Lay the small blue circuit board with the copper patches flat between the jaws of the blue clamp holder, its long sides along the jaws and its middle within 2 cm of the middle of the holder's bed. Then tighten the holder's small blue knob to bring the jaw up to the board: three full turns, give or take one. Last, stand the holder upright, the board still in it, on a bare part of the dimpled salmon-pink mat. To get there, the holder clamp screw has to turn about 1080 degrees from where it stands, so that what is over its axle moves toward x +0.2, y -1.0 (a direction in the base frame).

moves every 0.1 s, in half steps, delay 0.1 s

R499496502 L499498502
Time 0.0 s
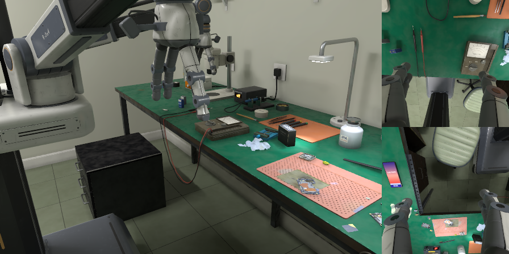C520 R495532370500600500452500587126t500425646i512574647m488574647e477480386 L513549559501600500548500412126t500575645i512426647m488426647e488493556

R499502502 L499502502
R497512500e500516500 L497514500e500516500
R497528500e498532499 L497528500e498532499
R497544500e500546500 L497544500e499548502
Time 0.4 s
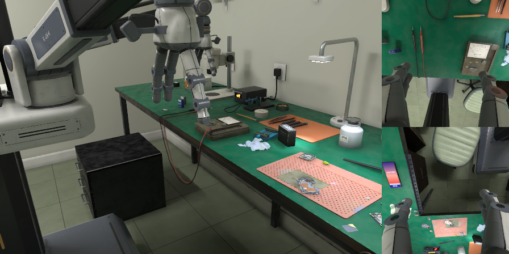C520 R495535370500600500452500587126t500425646i512574647m488574647e477483386 L513552559500600500548500412126t500575645i512426647m488426647e488496556

R499552502e499554502 L499552502e500552500
R499558502e499558502 L499558502e500558500
R499554502e500556500 L499554502e500556500
R497548500e500550500 L499548502e500550500
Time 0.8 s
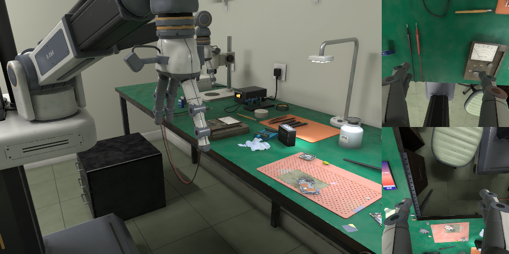C520 R495546370500600500452500587126t500425646i512574647m488574647e477492386 L513562559500600500548500412126t500575645i512426647m488426647e488505556

R497540500e500544500 L497542500e500544500
R497538500e500542500 L497540500e500542500
R499538502e500540500 L497538500e500542500
R499534502e500538500 L499534502e500538500
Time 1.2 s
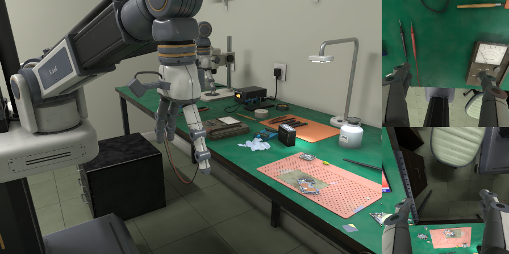C520 R495556370500600500452500587126t500425646i512574647m488574647e477503386 L513573559500600500548500412126t500575645i512426647m488426647e488516556

R499528502e500534500 L499530502e500534500
R497518500 L499520502
hold
hold
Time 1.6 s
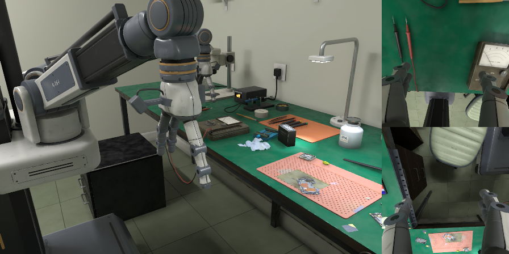C520 R495560370500600500452500587126t500425646i512574647m488574647e477508386 L513577559500600500548500412126t500575645i512426647m488426647e488521556

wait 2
R499498502
R499498504t500503500i500497500m500497500
R508498522500508500500t500506503i500495502m500495502
R519498545498516499500t500502500i500498500m500498500
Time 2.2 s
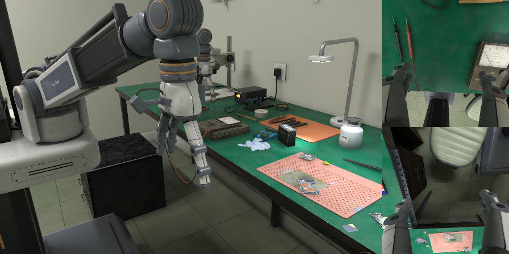C520 R495560370500600500452500587126t500426646i512573647m488573647e477508386 L513577559500600500548500412126t500575645i512426647m488426647e488521556

R533500575498524499500t500507502i500495502m500495502
R545502596498528499500t500516503i500488503m500488503
R549504607498530499500t500499500i500501500m500501500
R549504607498530499500t500504501i500496501m500496501
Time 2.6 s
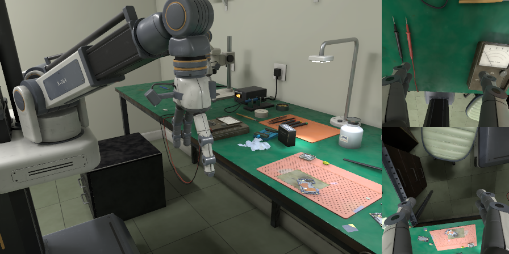C520 R501561384500600499465501594114t500435648i512566649m488566649e482509398 L513577559500600500548500412126t500575645i512426647m488426647e488521556

R549504607501528498500t500490496i500507497m500507497
R550506605501526498500t500494497
R550508605500526497500
R549510607500524497500
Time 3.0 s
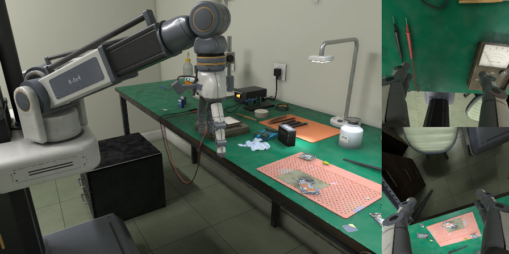C520 R513563408501600498486502599122t500430646i512569647m488569647e492510421 L513577559500600500548500412126t500575645i512426647m488426647e488521556

R549510607501524498500
R550510605501524498500
R550510605500524497500
R550510605500524497500
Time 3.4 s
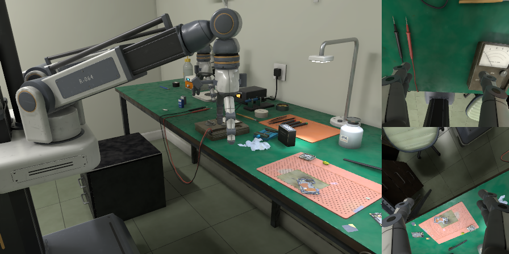C520 R524565429501600497504503600125t500429645i512571647m488571647e500513438 L513577559500600500548500412126t500575645i512426647m488426647e488521556

R549512604501524498500
R549514604501524498500
R549514604500524497500
R549514607500524497500
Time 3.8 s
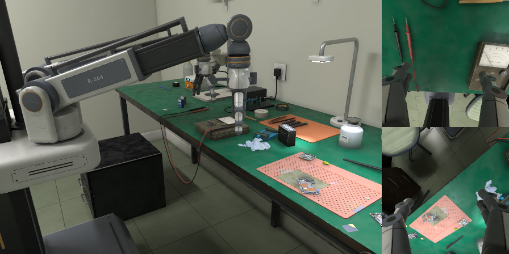C520 R534568450502600497520503598125t500429645i512571647m488571647e510515456 L513577559500600500548500412126t500575645i512426647m488426647e488521556

R550516605500524497500
R549518604501526498500
R550518602501526498500
R550520602501528496500
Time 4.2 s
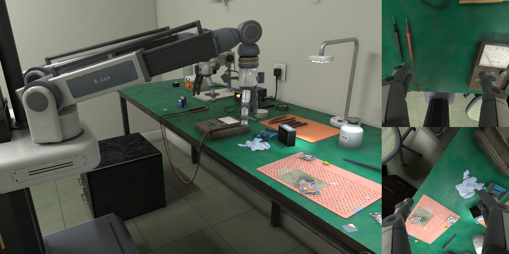C520 R543572469502600496535503594125t500429645i512571647m488571647e517517469 L513577559500600500548500412126t500575645i512426647m488426647e488521556

R550522602501530496500
R548526601501532496500
R550532599501538496500
R546536594501542496500
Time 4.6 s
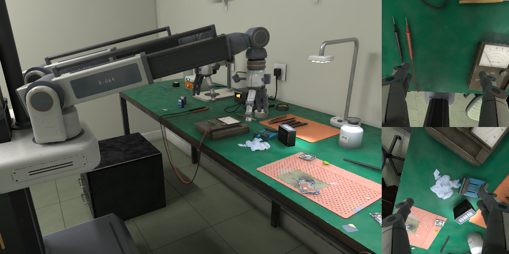C520 R555578492503600495556502583125t500429645i512571647m488571647e530522492 L513577559500600500548500412126t500575645i512426647m488426647e488521556

R536534569500540497500
R521526541500534497500
R509518518501524496500
R504510508503514497500
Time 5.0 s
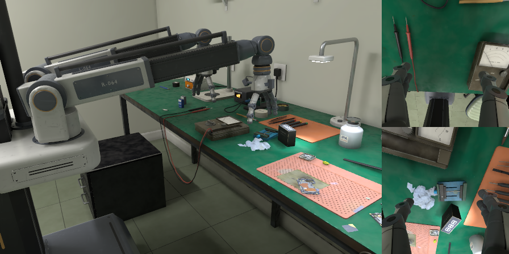C520 R562585505503600494576501565125t500429645i512571647m488571647e536528501 L513577559500600500548500412126t500575645i512426647m488426647e488521556

R502502504501506498500
R500500503
hold
R497498500500500500500
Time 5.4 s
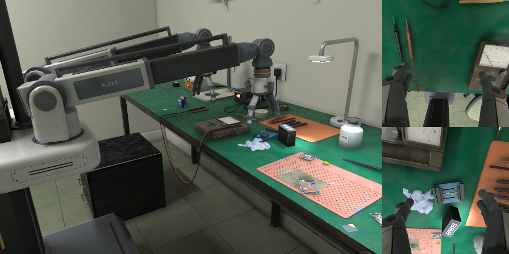C520 R563586506504600494579500562125t500429645i512571647m488571647e536528502 L513577559500600500548500412126t500575645i512426647m488426647e488521556

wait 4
R497494500
hold
R497494500
hold
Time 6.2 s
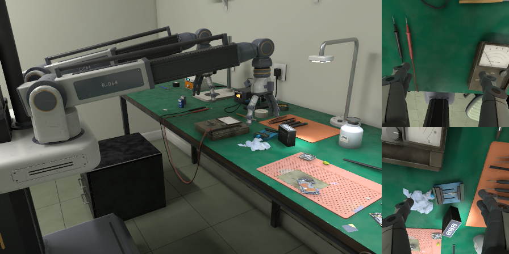C520 R562586506504600494579500562125t500429645i512571647m488571647e536528502 L513577559500600500548500412126t500575645i512426647m488426647e488521556

R498496499
hold
R499506502t500509500i500492500m500492500
R503526505t500513500i500488500m500488500
R505540510t500512500i500489500m500489500
R505540507500498500500t500507500i500489500m500489500
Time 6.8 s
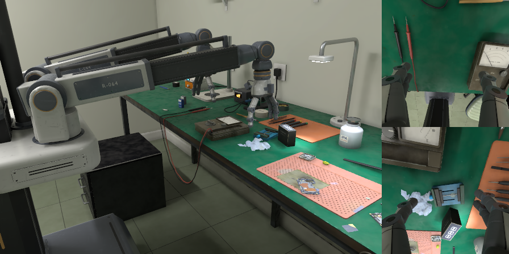C520 R563590506504600494579500562102t500440646i512560647m488560647e537532502 L513577559500600500548500412126t500575645i512426647m488426647e488521556

R500530503t500505500i500489500m500489500
R499524502t500504500i500489500m500489500
R497520500t500505500i500489500m500489500
R497518500t500507500i500489500m500489500
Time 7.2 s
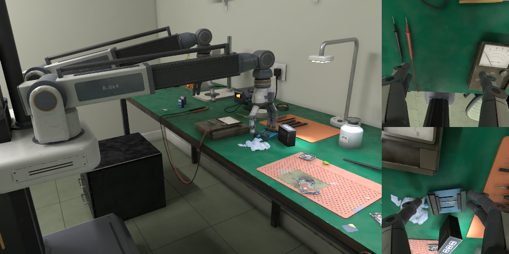C520 R564596507504600494578500562086t500445646i512549647m488549647e537537503 L513577559500600500548500412126t500575645i512426647m488426647e488521556

R498514499t500508500i500501500m500501500
R497510497t500509500i500502500
R498502499t500506500i500494500m500493500
Rt500515499i500483498m500481498
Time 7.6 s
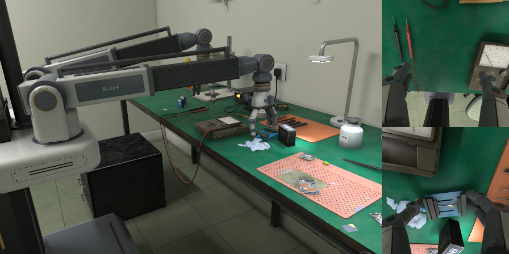C520 R563599507504600494578500562079t500451646i512547647m488548647e537539503 L513577559500600500548500412126t500575645i512426647m488426647e488521556

Rt500525497i500474497m500472497
Rt500526497i500478497m500475497
Rt500530495i500476496m500474496
hold
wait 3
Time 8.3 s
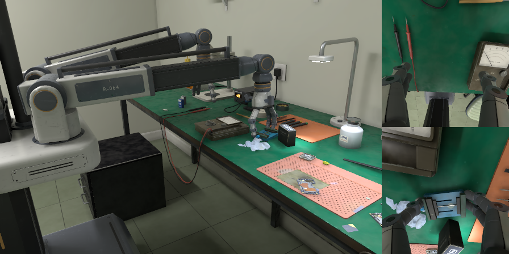C520 R564599507504600494578500562076t500451645i512543647m488545646e537539503 L513577559500600500548500412126t500575645i512426647m488426647e488521556

hold
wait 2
R497484500
R496470499
R492452494
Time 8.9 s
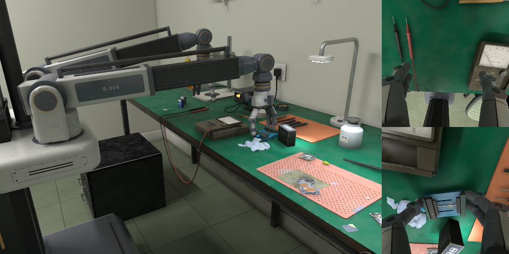C520 R563597507504600494578500562076t500451645i512543646m488544647e537539503 L513577559500600500548500412126t500575645i512426647m488426647e488521556

R483446486
R463456466
R443476447
R436488427
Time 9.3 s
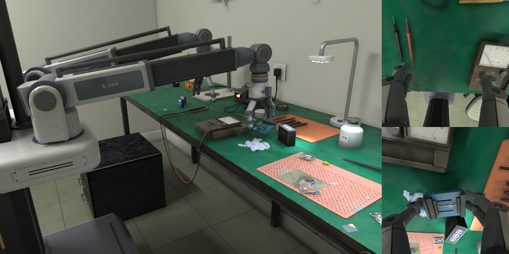C520 R557589501504600495578500562076t500451645i512543646m488544647e530531497 L513577559500600500548500412126t500575645i512426647m488426647e488521556

R439494420500502500500
R446496412
R451494406500504500500
R455494402
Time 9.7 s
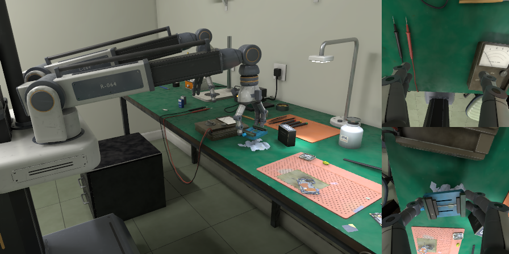C520 R546589483504600495579500561076t500451645i512543646m488544647e518531482 L513577559500600500548500412126t500575645i512426647m488426647e488521556

R456494400497504500500
R458494401
R458498407500504500500
R468512429
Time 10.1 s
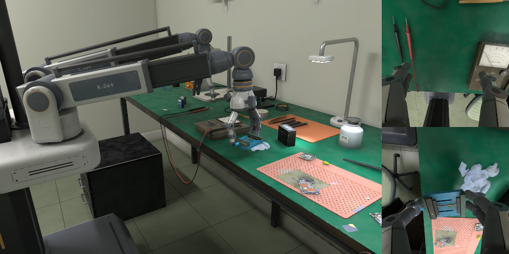C520 R538589464504600495580500559076t500451645i512543646m488544647e510531466 L513577559500600500548500412126t500575645i512426647m488426647e488521556

R479526454
R490526478497500500500
R495520493
R497510500
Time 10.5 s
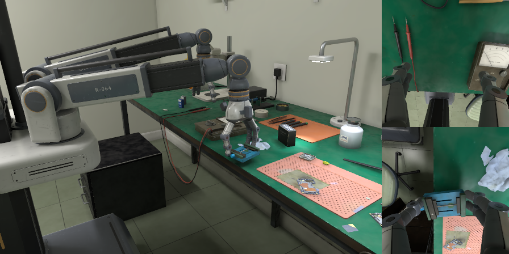C520 R535594457504600494581500559076t500451645i512543646m488544647e507536461 L513577559500600500548500412126t500575645i512426647m488426647e488521556

R499504502
hold
R499498502
hold
hold
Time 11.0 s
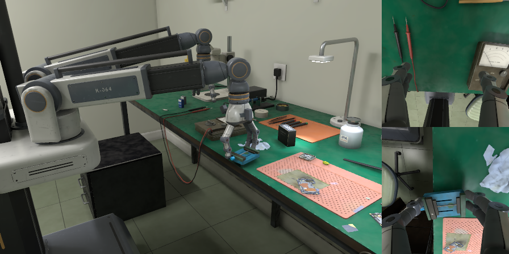C520 R535595457504600494581500559076t500451645i512543646m488544647e507537461 L513577559500600500548500412126t500575645i512426647m488426647e488521556

R497496500
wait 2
R497498500
R497502500
R499504502
R499506502
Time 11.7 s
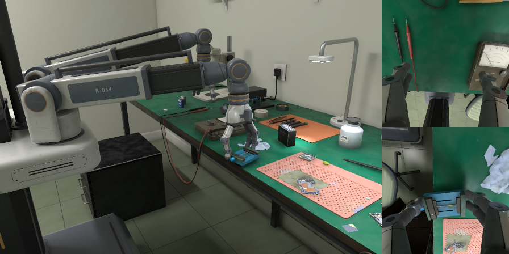C520 R535596458504600494581500559076t500451645i512543646m488544647e507538461 L513577559500600500548500412126t500575645i512426647m488426647e488521556

R499504502
R497502500
R497502500
R497502500
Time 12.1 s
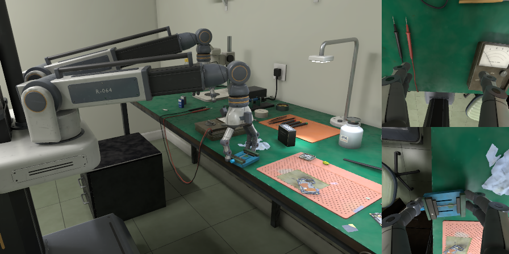C520 R535598458504600494581500559076t500451645i512543646m488544647e507539461 L513577559500600500548500412126t500575645i512426647m488426647e488521556

R498502499
R498502499
R498502499
R497496500
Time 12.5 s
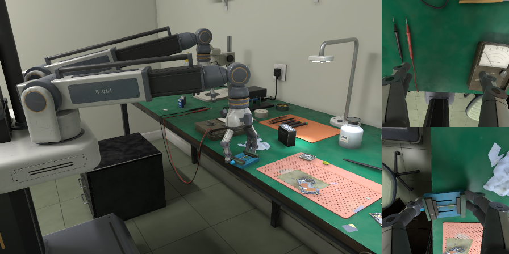C520 R535599458504600494581500559076t500451645i512543646m488544646e507540461 L513577559500600500548500412126t500575645i512426647m488426647e488521556

hold
R499496502
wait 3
Rt500526497i500480497m500478497
Rt500511500i500492500m500491500
Rt500499500i500501500m500501500
Rt500498500i500502500m500502500
Rt500497500i500503500m500503500
Rt500497500i500504500m500504500
Rt500491500i500512500m500510500
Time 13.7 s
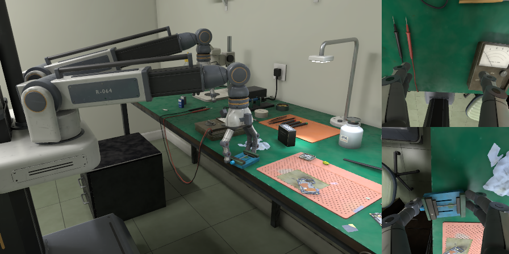C520 R535599458504600494581500559082t500447645i512546647m488547647e507540461 L513577559500600500548500412126t500575645i512426647m488426647e488521556

Rt500494500
Rt500497500
hold
hold
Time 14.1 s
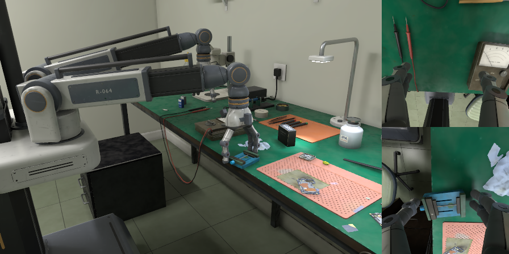C520 R535599458504600494581500559097t500442645i512557647m488556647e507540461 L513577559500600500548500412126t500575645i512426647m488426647e488521556

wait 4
R497490500
R497482500
R498470499
R500462500
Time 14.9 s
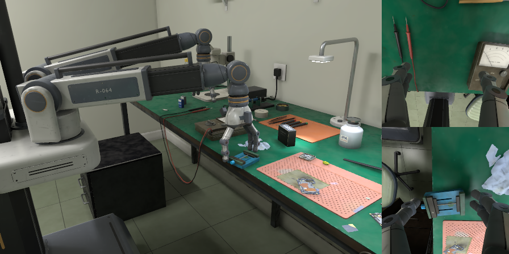C520 R535597458504600494581500559097t500442645i512557647m488556647e507539461 L513577559500600500548500412126t500575645i512426647m488426647e488521556

R498458499
R499458502
R497464500
R499470502
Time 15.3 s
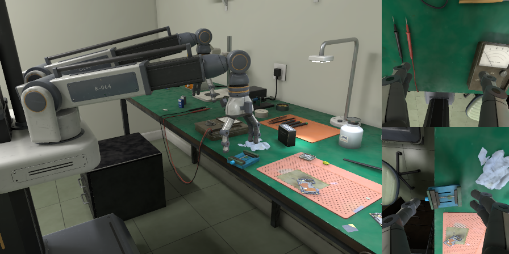C520 R535588458504600494581500559097t500442645i512557647m488556647e507531461 L513577559500600500548500412126t500575645i512426647m488426647e488521556

R497482500
R497490500
hold
hold
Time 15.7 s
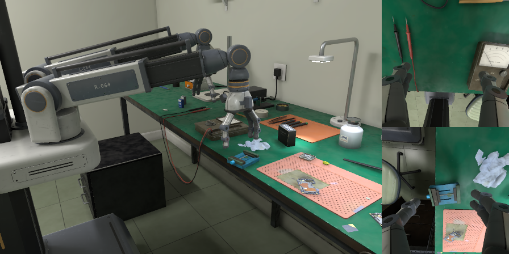C520 R535586458504600494581500559097t500442645i512557647m488556647e507530461 L513577559500600500548500412126t500575645i512426647m488426647e488521556

hold
Rm500501500
Rt500496501i500504501m500505501
Rt500490501i500510501m500510501
Rt500489501i500514500m500514500
Rt500490500i500512499m500512499
Rt500492499
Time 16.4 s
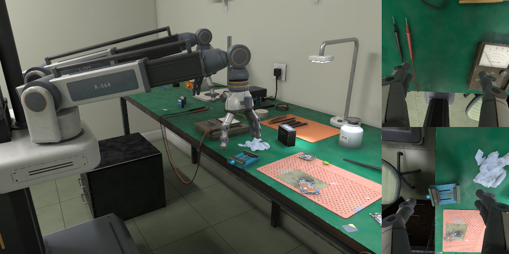C520 R535586458504600494581500559120t500431646i512569647m488569647e507530461 L513577559500600500548500412126t500575645i512426647m488426647e488521556

Ri500503500
hold
hold
R505494491501514496500t500508500i500493500m500493500
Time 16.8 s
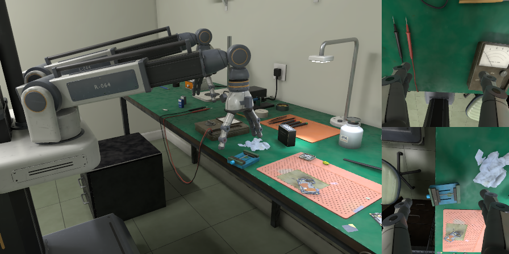C520 R535586458504600494581500559126t500425645i512574647m488574646e507530461 L513577559500600500548500412126t500575645i512426647m488426647e488521556

R514492480502530488500t500513500i500488500m500487500
R526490467504548483500t500512500i500489500m500488500
R533488457505560478500t500509500i500490500m500489500
R541488448509566476500t500506500i500490500m500488500
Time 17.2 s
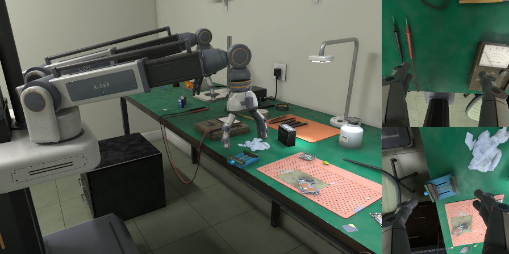C520 R540585452512599494594490532104t500439646i512561647m488560647e507529456 L513577559500600500548500412126t500575645i512426647m488426647e488521556

R543488442511568475500t500505500i500490500m500488500
R546490439513568475500t500506500i500490500m500488500
R549492439515566476500t500507499i500490499m500488495
R550494438518566476500t500507500i500489496m500493498
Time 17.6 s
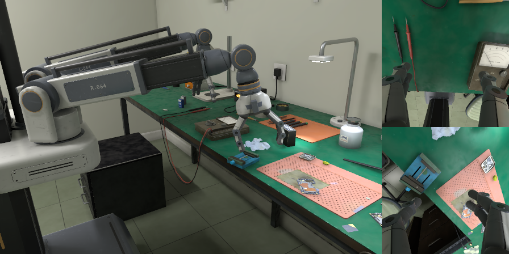C520 R549583441524597494596475491086t500445646i512550647m488547647e508529449 L513577559500600500548500412126t500575645i512426647m488426647e488521556

R550496438521564476500t500508500i500492495m500495495
R547498438521564476500t500508498i500495495
R547500441523564475500t500509494
R545502444526562475500t500503500i500495498m500495498
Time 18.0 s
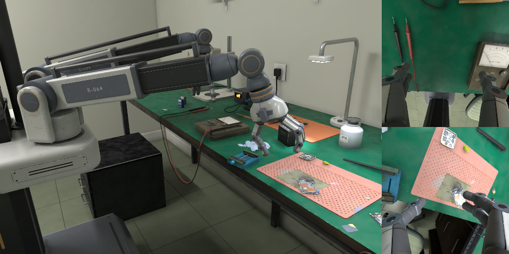C520 R561583427539592494573465441066t500456643i512540641m488540641e512531436 L513577559500600500548500412126t500575645i512426647m488426647e488521556

R541502448529562475500t500501498i500500499m500500499
R536504454531560476500t500505499i500497500m500497500
R531506460532560477500t500513496i500494499m500494499
R523508467533558476500t500501497i500502500m500502500
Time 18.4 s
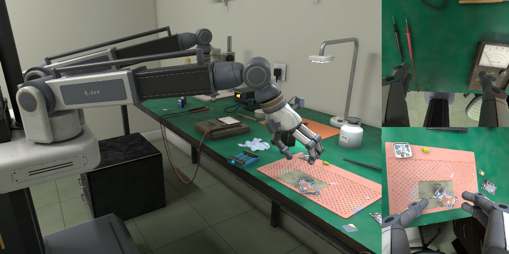C520 R569585418550586494536473411056t500462641i512536641m488536640e514535428 L513577559500600500548500412126t500575645i512426647m488426647e488521556

R515508476533556476500i500503500
R507508488530544480500
R502504494522530487500
R500500497512516492500
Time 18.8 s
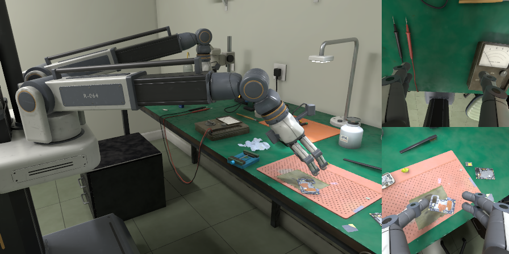C520 R572587414559580494505488401061t500460639i512539640m488539640e512539425 L513577559500600500548500412126t500575645i512426647m488426647e488521556

R498498499507510495500
hold
R499498502501502498500
hold
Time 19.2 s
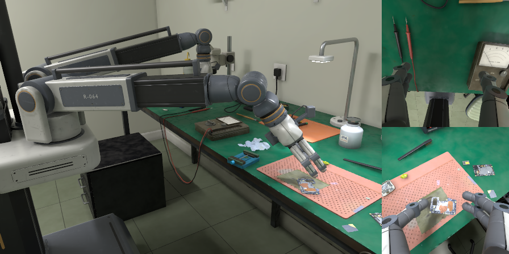C520 R572587414561579493498493400062t500460639i512539640m488539640e510541425 L513577559500600500548500412126t500575645i512426647m488426647e488521556

hold
hold
R499510502500502500500
R497522503
R499534504500504500500
